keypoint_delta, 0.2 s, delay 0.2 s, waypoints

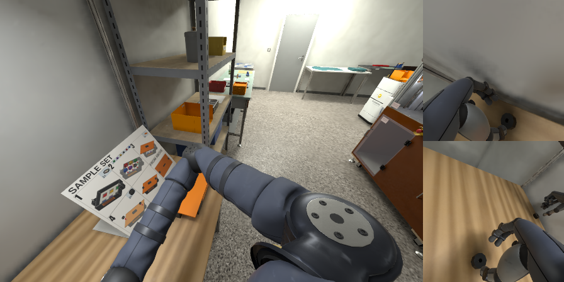R -249 574 -19, 1 100 0, -82 1 -58, 46, tips 15 16 125, 24 77 126, 6 77 125, -10 40 66, -22 39 59. L -660 577 -47, 0 100 0, 82 0 57, 46, tips 15 -16 124, 24 -77 126, 6 -78 125, -10 -40 66, -21 -39 59. Base. Head -41 36. Camera 637, 0 59 81, 100 0 0

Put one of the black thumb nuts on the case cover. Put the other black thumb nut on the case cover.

R501503501503501501496501496t500499500i500501500r500500500l500501500 L500500500504499503497499498t500500500i500500500m500500500r500500500l500500500 B500500500
